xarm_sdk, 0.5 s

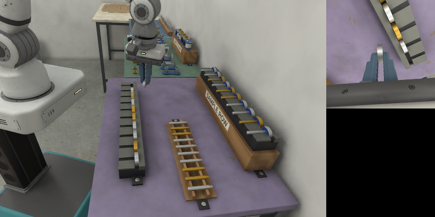R 464 90 97, -2 12 -99, -100 0 2, 9. Camera 653 -493 404, -17 81 -57, 97 25 7
arm.set_servo_cartesian([464.0, 90.3, 96.8, 178.6, 6.8, -90.4])
arm.set_gripper_position(67)

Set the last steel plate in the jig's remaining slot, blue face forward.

arm.set_servo_cartesian([395.5, 138.4, 71.6, 179.8, 7.2, -66.7])
arm.set_gripper_position(1)
